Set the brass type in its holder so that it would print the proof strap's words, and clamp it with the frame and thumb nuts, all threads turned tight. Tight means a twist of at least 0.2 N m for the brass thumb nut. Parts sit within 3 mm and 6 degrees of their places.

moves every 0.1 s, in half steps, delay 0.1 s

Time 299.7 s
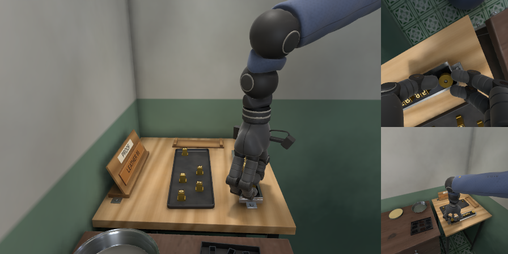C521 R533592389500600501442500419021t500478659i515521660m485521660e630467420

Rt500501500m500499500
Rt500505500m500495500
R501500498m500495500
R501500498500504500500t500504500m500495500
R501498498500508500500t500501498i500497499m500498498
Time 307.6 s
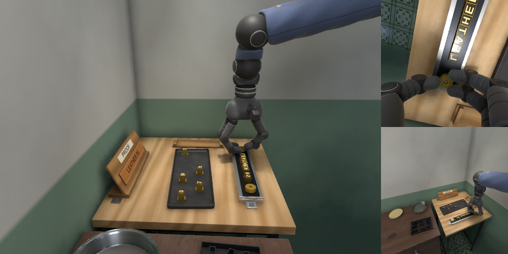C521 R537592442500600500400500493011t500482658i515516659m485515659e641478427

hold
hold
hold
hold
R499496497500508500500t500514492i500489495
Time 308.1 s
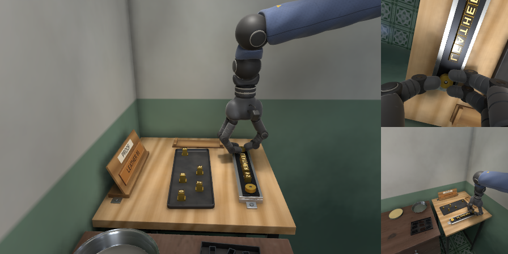C521 R537593442500600501401500484011t500482658i515516659m485515659e641477427

R499496497500514500500t500510494i500492496m500492496
R500496496499520502500e497506501
R500496496499524502500t500512494i500491496m500491496
R502496496500526500500t500514492i500490495m500489494
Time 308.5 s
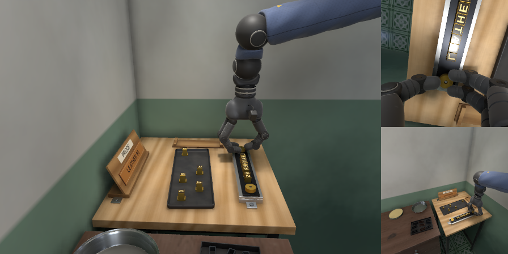C521 R537592442500600500400500495012t500482658i515516659m485516660e642478428

R499496497500524500500t500515491i500488494m500487493
R499496497500516500500
R499496497500508500500
hold
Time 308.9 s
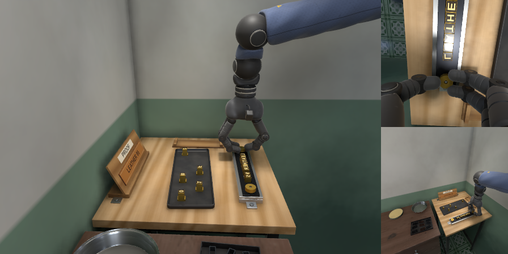C521 R537592442500600500400500507011t500482658i515516659m485516660e642479428

hold
Rt500508496i500494497m500493497
Rt500501500i500499500m500499500
Rt500498500i500501500m500501500
Rt500498500i500503500m500502500
R501498498t500497499i500504499m500503499
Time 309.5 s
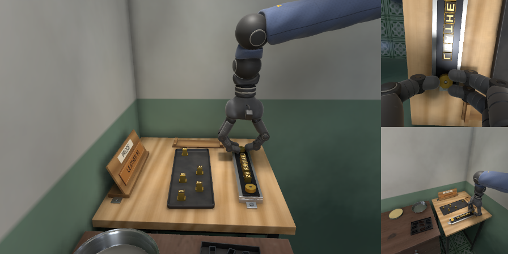C521 R537592441500600500400500508015t500480658i515516660m485517660e642479428

Rt500495500i500507500m500506500
Rt500495501i500507500m500506500
Rt500498500m500504500
Rt500500501i500502500m500501500
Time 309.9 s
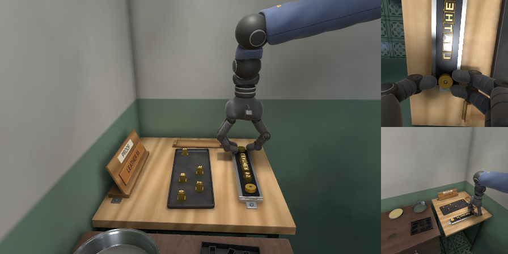C521 R537592442500600500400500509027t500474658i515524660m485523660e642479428

Rt500501500
R502488496t500492500i500507500m500508500
R502472496t500487504i500515508m500516508
R500456491t500484513i500522518m500522518
R498444484t500474517i500520514m500521514
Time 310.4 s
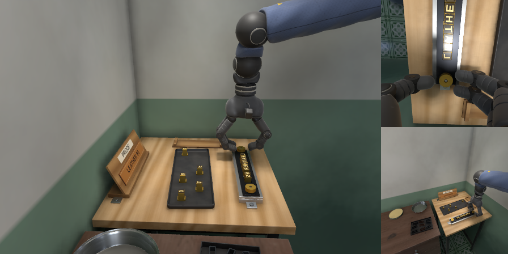C521 R537590442500600500400500509040t500468659i515531662m485531662e643478428

R498432471t500477512i500521509m500521509e498460486
R495420456i500514503m500514503e494432473
R495410447e495430472
R494408445e495430467
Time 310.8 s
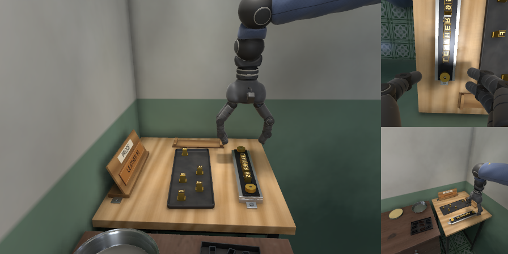C521 R536577436500600500400500509094t500441677i515557678m485557678e643468424

R497422453t500498500e495436467
R497440463e495456476
R499464478e496482489
R500484491
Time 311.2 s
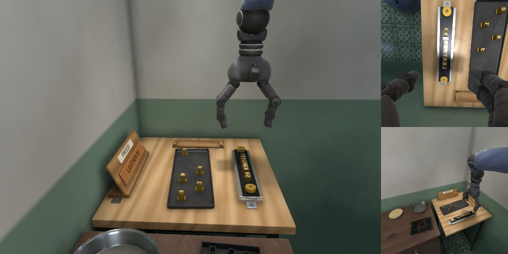C521 R536560426500600500400500509100t500438677i515560678m485560678e644453418

hold
hold
hold
hold
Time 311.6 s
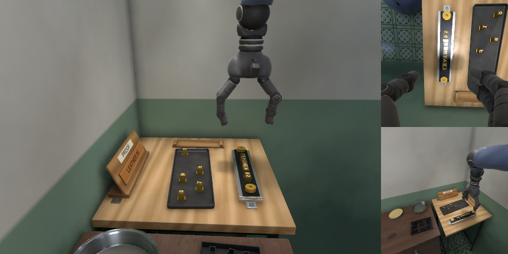C521 R535559426500600500400500509100t500438677i515560678m485560678e644453418

hold
R500496496
hold
hold
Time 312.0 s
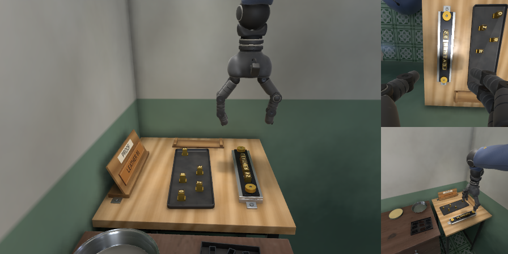C521 R535559426500600500400500509100t500438677i515560678m485560678e643453417

hold
hold
hold
hold
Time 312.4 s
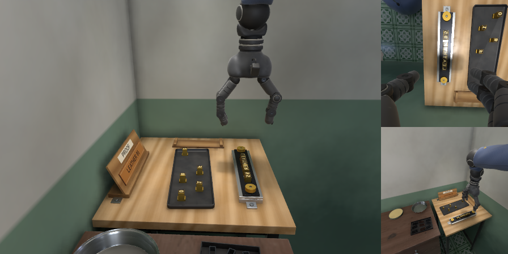C521 R535559425500600500400500509100t500438677i515560678m485560678e643453417

done
